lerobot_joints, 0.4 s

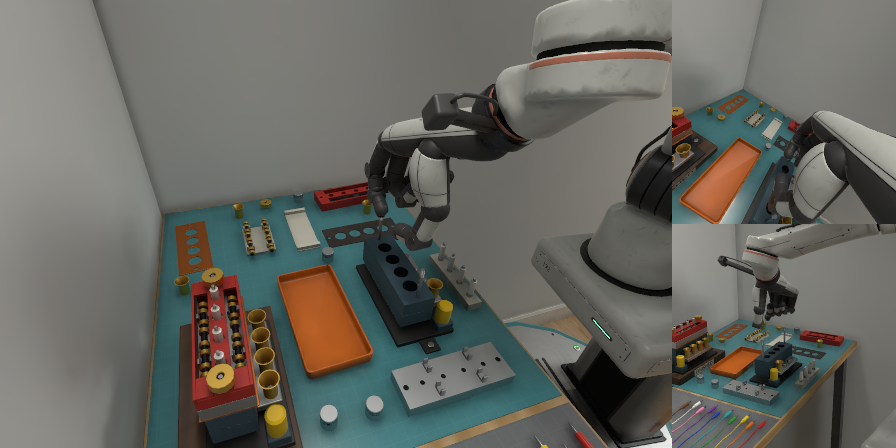R joints -24 3 107 -69 88 91, 575 59 157, 18 -1 -98, 24 -97 5, 16, tips 24 40 155, 24 93 157, 9 61 105, -14 57 94, -30 55 85. Torso joints 415. Base. Camera 713 451 462, -13 -80 -59, -99 15 1
{"j1.pos": -23.9, "j2.pos": 2.7, "j3.pos": 107.0, "j4.pos": -68.8, "j5.pos": 88.1, "j6.pos": 91.3, "grip.pos": 12, "thumb_x.pos": 23.9, "thumb_y.pos": 40.5, "thumb_z.pos": 154.8, "index_x.pos": 24.2, "index_y.pos": 93.5, "index_z.pos": 156.6, "middle_x.pos": 9.2, "middle_y.pos": 61.5, "middle_z.pos": 105.2, "ring_x.pos": -13.9, "ring_y.pos": 56.7, "ring_z.pos": 93.7, "little_x.pos": -30.0, "little_y.pos": 55.2, "little_z.pos": 84.8, "t1.pos": 414.8, "forward.pos": 0.0, "left.pos": 0.0, "turn_left.pos": 0.0}

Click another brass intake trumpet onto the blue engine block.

{"j1.pos": -16.3, "j2.pos": 14.9, "j3.pos": 92.9, "j4.pos": -66.1, "j5.pos": 78.7, "j6.pos": 84.1, "grip.pos": 12, "thumb_x.pos": 23.9, "thumb_y.pos": 39.9, "thumb_z.pos": 154.1, "index_x.pos": 24.4, "index_y.pos": 92.8, "index_z.pos": 157.0, "middle_x.pos": 9.2, "middle_y.pos": 61.7, "middle_z.pos": 104.8, "ring_x.pos": -14.0, "ring_y.pos": 56.8, "ring_z.pos": 93.0, "little_x.pos": -29.6, "little_y.pos": 55.1, "little_z.pos": 84.8, "t1.pos": 414.8, "forward.pos": 0.0, "left.pos": 0.1, "turn_left.pos": 0.0}
